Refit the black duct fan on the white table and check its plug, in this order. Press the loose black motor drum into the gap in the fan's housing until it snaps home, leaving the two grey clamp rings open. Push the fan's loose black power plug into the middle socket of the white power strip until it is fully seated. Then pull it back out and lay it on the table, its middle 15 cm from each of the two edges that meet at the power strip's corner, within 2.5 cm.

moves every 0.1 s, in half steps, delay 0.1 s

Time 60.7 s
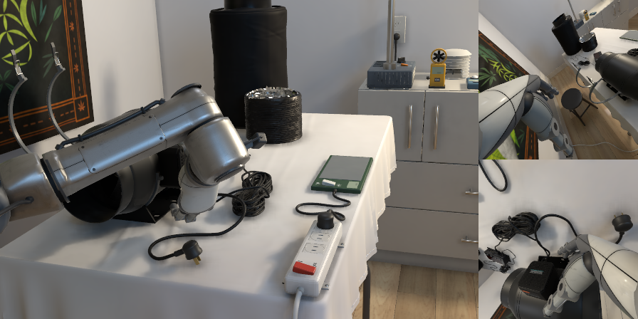C518 R468585488461496592495600502104t509490633i525612635m507613635r489613631e404563411 L349513508500600500467500406104t509510633i525388635m506387635r489387631e250464493

R499494492494494488500t501507500i500494500m500495500r500494501
R500492487492488481500t501509500i500492500m500492500r500491500
R499490486491484477500t502510500i500491500m500490500r500489500
R498490483489482473500t502510500i500490500m500489500r500489500
R498490483488482470500t502511500i500490500m500489500r500489500
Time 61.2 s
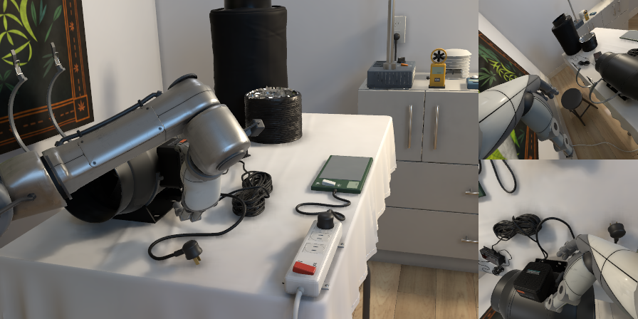C518 R468584485453509588511599496085t511501633i525601635m507603635r489602631e405563409 L349512508500600500467500406104t509510633i525388635m506387635r489387631e250464493

R498490483488482470500t502511501i500489500m500489500r500490500
R498490483487482471500t501506501i500494500m500490500r500495500
R497490485489482473500t501504500i500494500m500495500r500495500
R497488485490482471500t499500500i500499500m500501500
R495490483490482471500t500508499i499494500m500499500r500497500
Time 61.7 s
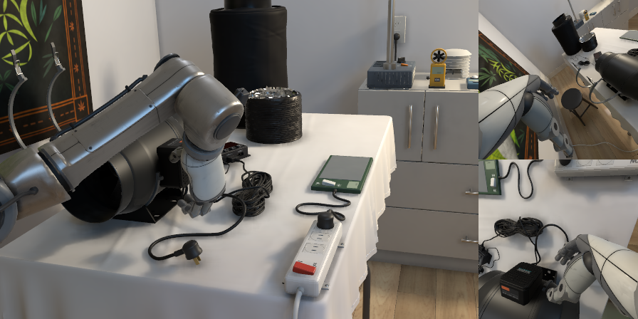C518 R468583481444532577538592489059t512513634i525589635m507589635r489590631e407564406 L349512508500600500467500406104t509510633i525388635m506387635r489387631e250464493

R495490483487482471500t500501500i500499500r500499500
R497490485487482471500t500504500i500497500
R497490485489482473500t500498500i500501500m500498500
R495492483489482473500m500499500
R494490485490482471500
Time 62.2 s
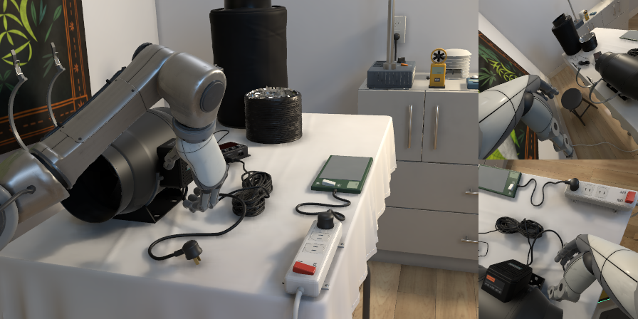C518 R467582476444555562563577488054t513516634i525586635m507587635r489588631e408566401 L349513508500600500467500406104t509510633i525388635m506387635r489387631e250464493

R496490486488482470500
R494492485487482471500
R494490485489482473500
R494492485489482473500
R494494485490482471500
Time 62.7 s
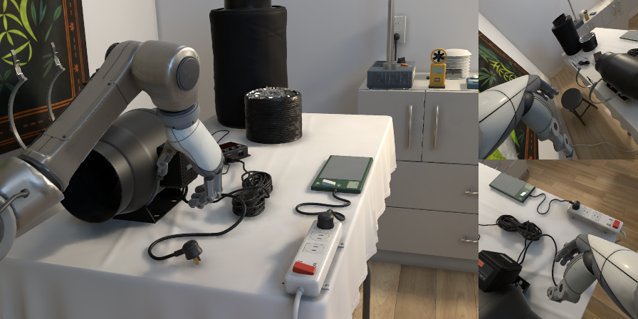C518 R467582471453576546583555493055t513515634i525587635m507587635r489588631e409568396 L349513508500600500467500406104t509510633i525388635m506387635r489387631e250464493

R495494483490482471500
R494498482489482473500
R492502481489482473500
R492506481487482471500
R492506481487482471500e506508461
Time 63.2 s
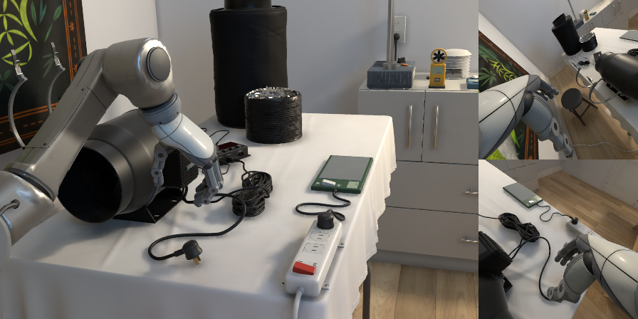C518 R467582466470590530595531503056t513515634i525587635m507587635r489588631e409571387 L349512508500600500467500406104t509510633i525388635m506387635r489387631e250464493

R492506481489482473500
R494508479490482471500
R494510479490482471500
R494508479489482473500
R492508481489482473500
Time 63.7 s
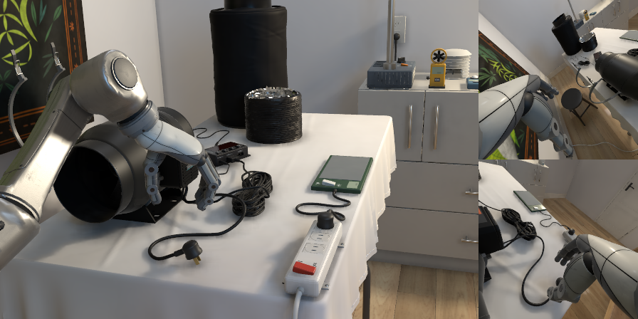C518 R466585461492598516598505518056t513515634i525587635m507587635r489588631e410574375 L349512508500600500467500406104t509510633i525388635m506387635r489387631e250464493

R491510480489482473500
R491510480487482471500
R492510478488482470500
R494510479490482471500
R494510479489482473500
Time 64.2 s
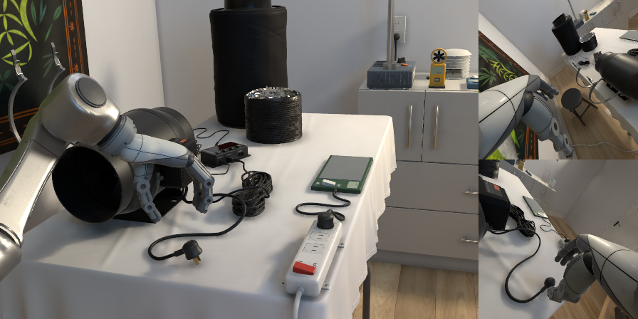C518 R466588455517598505592482535056t513515634i525587635m507587635r489588631e410575363 L349513508500600500467500406104t509510633i525388635m506387635r489387631e250464493

R491510480489484473500e505496455
R492510481490484474500
R495508483492486478500
R494504488494490485500
R495502493
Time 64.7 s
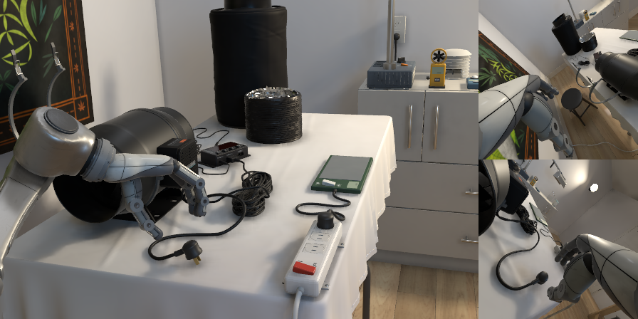C518 R466591450539592500580466549056t513515634i525587635m507587635r489588631e411575352 L349512508500600500467500406104t509510633i525388635m506387635r489387631e250464493

hold
R498498499500500500500
hold
R498500499
R503510505
R509524515503502500500
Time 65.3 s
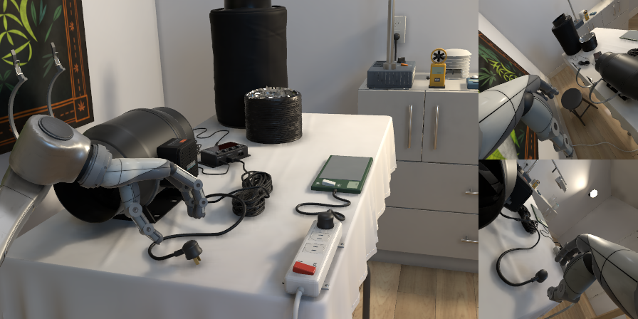C518 R466592450540591500579465551056t513515634i525587635m507587635r489588631e410575352 L349512508500600500467500406104t509510633i525388635m506387635r489387631e250464493

R513536516
R515542510503500500500
R517540504
R516534500
R507520498
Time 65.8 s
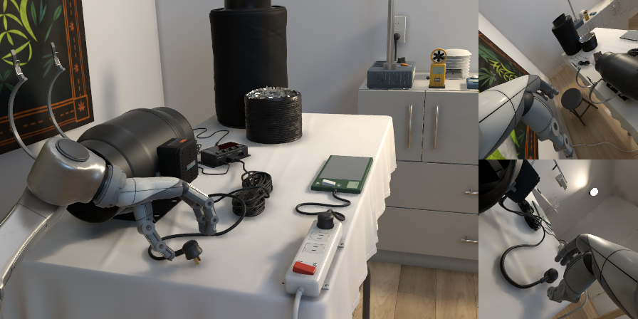C518 R470603453540592501579465550056t513515634i525587635m507587635r489588631e408577354 L349513508500600500467500406104t509510633i525388635m506387635r489387631e250464493

hold
hold
R497496500
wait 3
R499496502
hold
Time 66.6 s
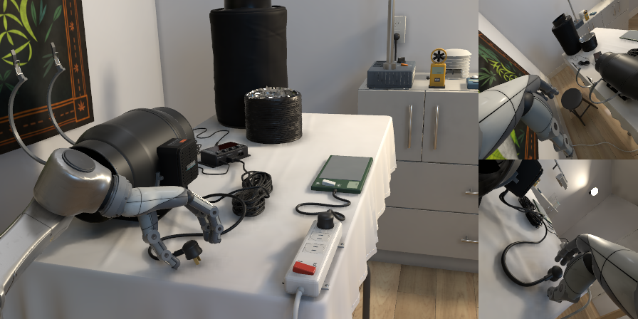C518 R471604453540591501579464550056t513515634i525587635m507587635r489588631e408577354 L349512508500600500467500406104t509510633i525388635m506387635r489387631e250464493

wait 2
Rt501503500i500497500m500497500r500496500
Rt501505500i500495500m500495500r500495500
Rm500495500r500495500
Rt501504500i500495500m500495500r500495500
Rt500503500i500495500m500495500r500495500
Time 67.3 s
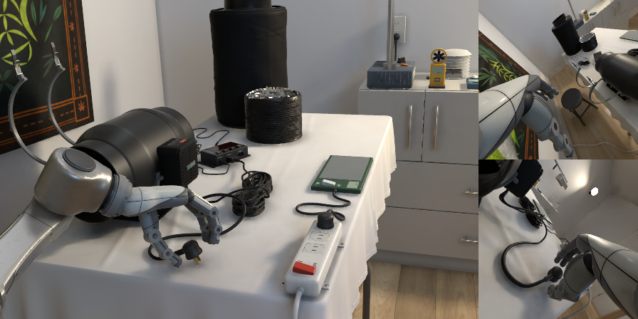C518 R471604453540591501579464550046t513519634i525582635m507582635r489583631e408577355 L349512508500600500467500406104t509510633i525388635m506387635r489387631e250464493

Rt500503500i500495500m500495500r500495500
Rt500503500i500496500m500495500r500495500
Rt500503500i500496500m500495500r500495500
Rt500503500i500496500m500495500r500495500
Rt500503500i500496500m500495500r500495500
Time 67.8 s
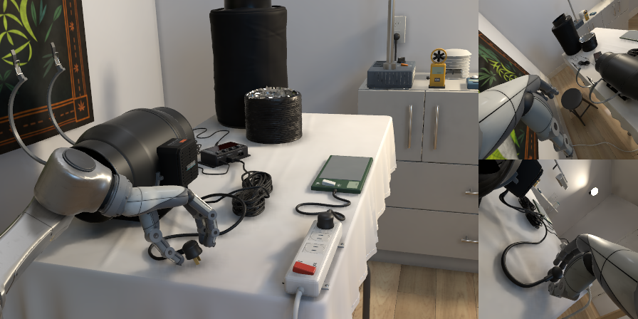C518 R471604453540591501579464550034t514524634i525575635m506574635r489575631e408577355 L349512508500600500467500406104t509510633i525388635m506387635r489387631e250464493

Rt501503500i500496500m500495500r500495500
Rt500503500i500496500m500495500r500495500
Rt501503500i500495500m500495500r500495500
Rt500503500i500495500m500495500r500495500
Rt500501500i500495500m500499500r500495500
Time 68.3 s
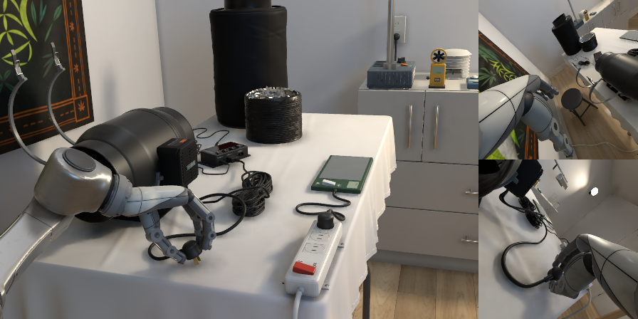C518 R471604453540591501579464550024t515527634i525568635m506567635r489567631e408577355 L349512508500600500467500406104t509510633i525388635m506387635r489387631e250464493

Rt500506499i500497499m500498499
Rt502519495i499491497m500495498
Rt503530490i498486494m500492496
Rt502523493i498488495m500493497
Rt502523493i498486495m499491497r500498500
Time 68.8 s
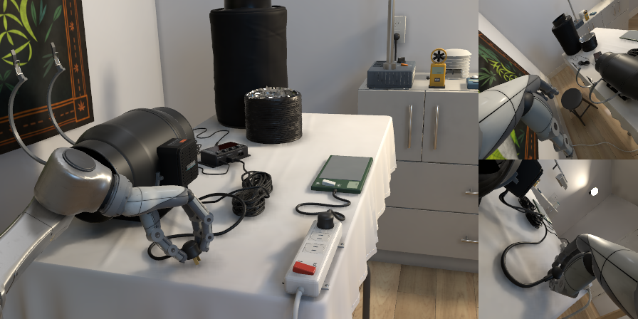C518 R471604453540591501579464550020t515530633i525567635m507566635r489563631e408577355 L349513508500600500467500406104t509510633i525388635m506387635r489387631e250464493

Rt502522494
Rt502522494
Rt502522493
R501490498t502522493
R510474500502502501500t502523493e515488507
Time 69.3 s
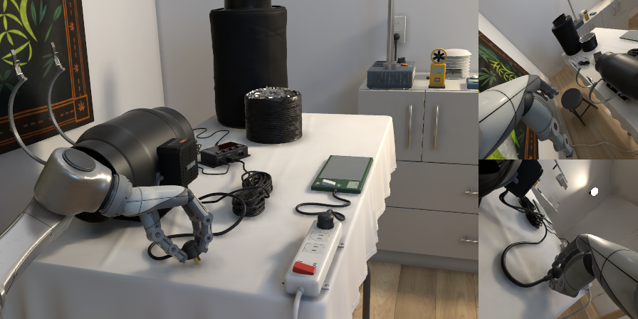C518 R471604453540592501579464550020t515530634i525567635m506566636r489561631e408577355 L349512508500600500467500406104t509510633i525388635m506387635r489387631e250464493

R524454502501504506500t502523493
R544440503502506510500t502523493
R564444503503508515500t502524492i498485495
R584460504503512518500t502528490i498483494m500490496
R595474507505512522500t503531488i497481493m500489495
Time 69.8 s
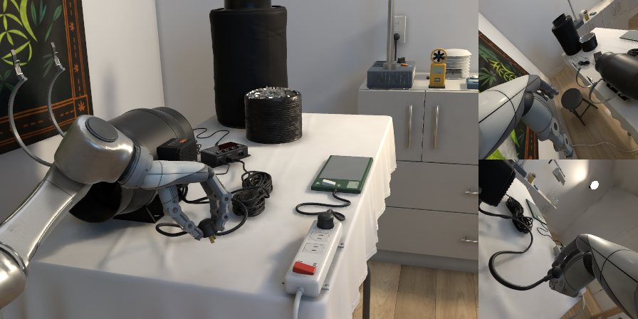C518 R483593454532595501585471545020t515530634i525567635m506566636r489561631e417569361 L349512508500600500467500406104t509510633i525388635m506387635r489387631e250464493

R599480508505514522500t503532488e541450557
R599484506506514521500t503531488i496480492
R600484504506514521500t502531488m500489495
R597490504505512519500t502531488
R593500506505512517500t502531488
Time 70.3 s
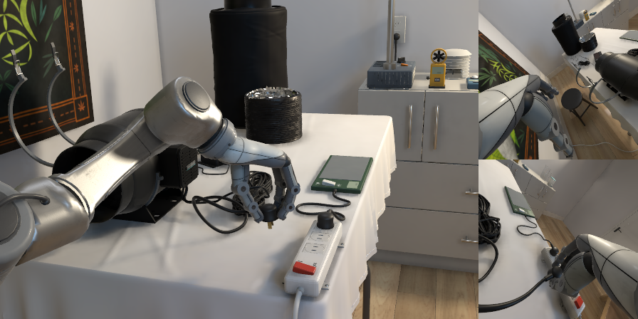C518 R509590456511599503594489533019t515531634i525567635m506566636r489561631e427554378 L349512508500600500467500406104t509510633i525388635m506387635r489387631e250464493

R579506505504510511500t502531488
R557506503502506507500t502531488
R534502499502504501500t502531488
R513498497501504498500t502531488
Rt502531488
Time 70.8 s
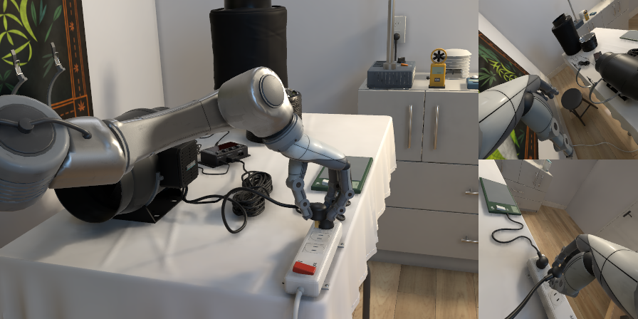C518 R525592458501600505596498528019t515531634i525567635m506566636r489561631e430542393 L349513508500600500467500406104t509510633i525388635m506387635r489387631e250464493

Rt502531488
Rt502531488
Rt502531488
Rt502531488
R494496498t502531488
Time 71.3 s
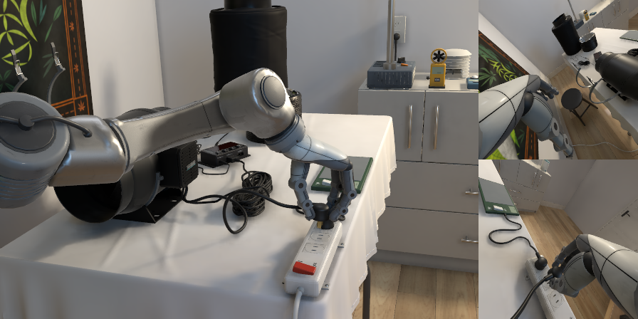C518 R525592458501600505596497527019t515531634i525567635m506566636r489561631e430543393 L349513508500600500467500406104t509510633i525388635m506387635r489387631e250464493

Rt501531488
Rt501531488
R496496499t501531488
Rt501531488
Rt501531488
Rt501531488
Rt501531488
R497498497t501531488
R497504495501502498500t501531488
R497510495504502498500t501531488
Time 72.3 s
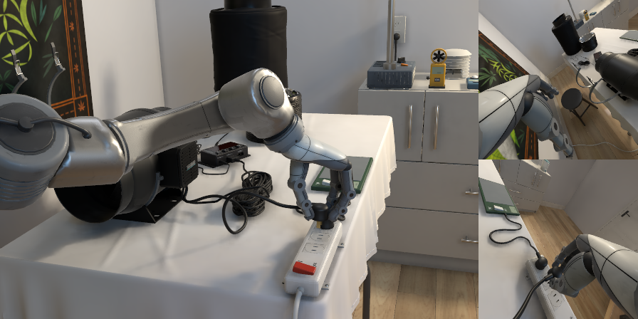C518 R525592458502600505596497527019t515531634i525567635m506566636r489561631e430543392 L349512508500600500467500406104t509510633i525388635m506387635r489387631e250464493

R497512495t501531488
R497512497t501531488
R497506497t500531488
Rt500531488
Rt500531488
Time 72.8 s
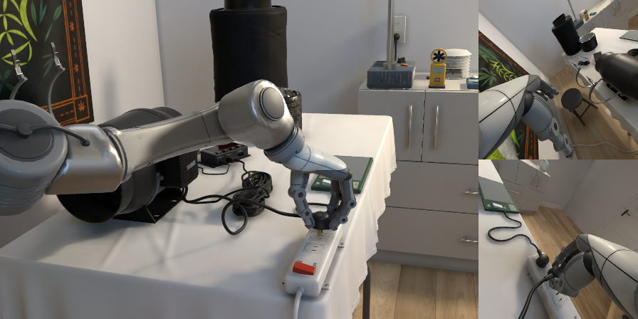C518 R525596457502600507596496526019t515531634i525567635m506566636r489561631e429545392 L349513508500600500467500406104t509510633i525388635m506387635r489387631e250464493

Rt500531488
Rt500531488
Rt500531488
R496496499501500498500t500531488
R494498498t500531488
R494500498501502498500t500531488
R496500499t500531488
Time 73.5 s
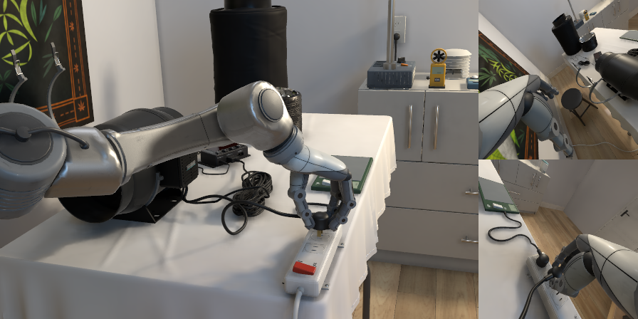C518 R525596457503600507596495526019t515531634i525567635m506566636r489561631e429546391 L349512508500600500467500406104t509510633i525388635m506387635r489387631e250464493

R496500499t500531488
R496502499t499531488
R497504497t499531488
R497506497t499531488
R496508499t499531488
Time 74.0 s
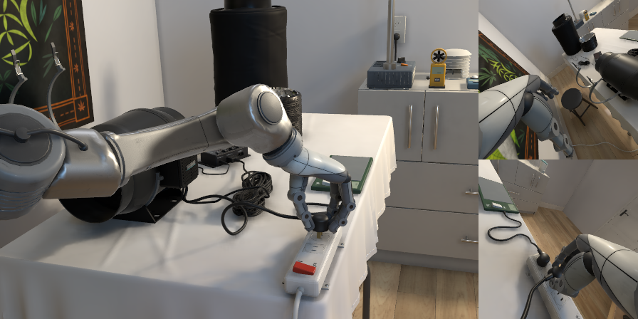C518 R525597457503600507596495526019t515531634i525567635m506566635r489561631e429545392 L349512508500600500467500406104t509510633i525388635m506387635r489387631e250464493

Rt499530488
R497508497t499530488
Rt499530488
Rt499530489
R495508496t499530489
Rt499530489
R497506497t499530489
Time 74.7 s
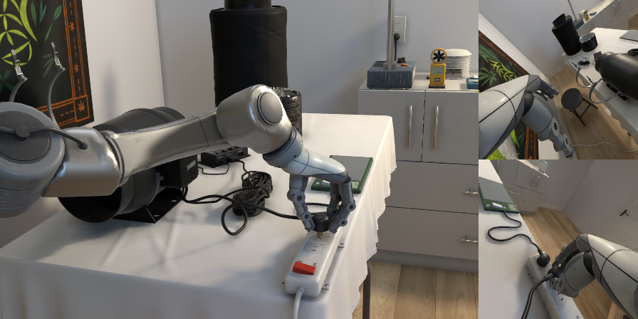C518 R525597457503600508596495526019t515531633i525567635m506566635r489561631e429545392 L349512508500600500467500406104t509510633i525388635m506387635r489387631e250464493

R495504496t498530489
Rt498530489
R496502499t498530489
Rt498530489
R497500500t498530489
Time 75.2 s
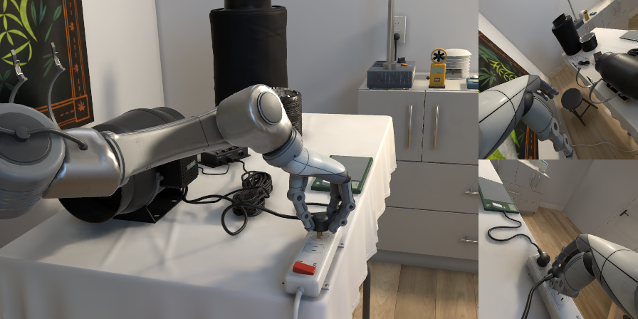C518 R525597457503600507597495526019t515531633i525567635m506565635r489561631e429545392 L349512508500600500467500406104t509510633i525388635m506387635r489387631e250464493

R498498499t498530489
R498500496t498530489
R498498496t498531488
R498496496t498530488
R496494499t498530489
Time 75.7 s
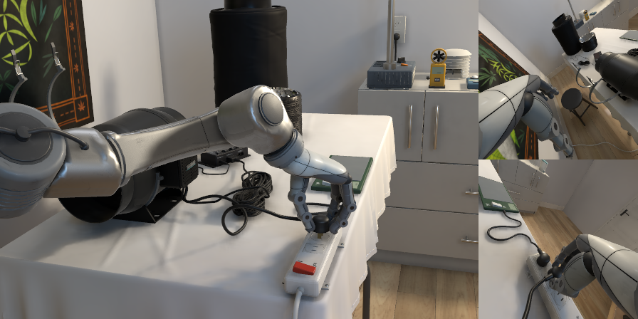C518 R525597457503600507597495526019t515531633i525567635m506565635r489561631e429545392 L349513508500600500467500406104t509510633i525388635m506387635r489387631e250464493

R494498498t498530489
R494502498t498530489
R497504497t497530488
R496506499t497530488
R496508499501500498500t497530488
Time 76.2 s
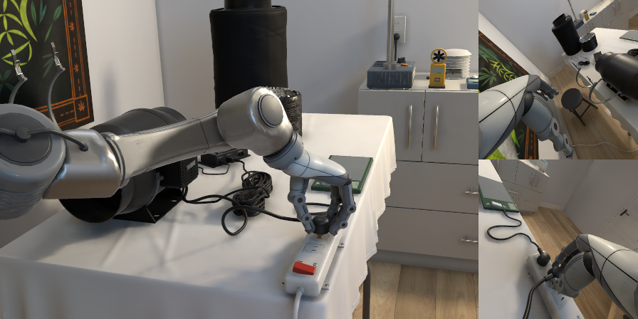C518 R525598457503600507597495526019t515531633i525567635m506565635r489561631e429546392 L349512508500600500467500406104t509510633i525388635m506387635r489387631e250464493

R497508497t497530489
R497508497500500497500t497530489
Rt497530489
R496508499t497530489
R496506499501502498500t497530489
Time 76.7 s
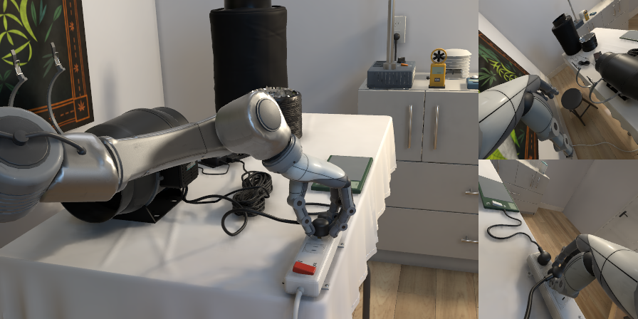C518 R525599457505600508596494526019t515531633i525567635m506565635r489561631e428547392 L349513508500600500467500406104t509510633i525388635m506387635r489387631e250464493

Rt497530489
R495506496501500498500t497530489
Rt497530489
R497508497t496530489
R498498499t496530489
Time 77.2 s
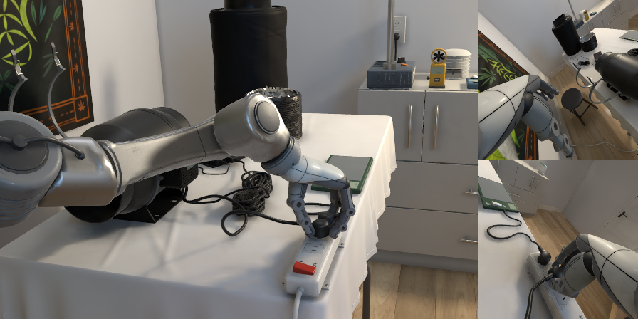C518 R525599457506599509596492526019t515531633i525567635m506565635r489561631e428547391 L349512508500600500467500406104t509510633i525388635m506387635r489387631e250464493

Rt496530489
Rt496530489
Rt496531488
Rt496531488
Rt496532488i498479492m501489495
R497502497t498538484i497476490m500487494
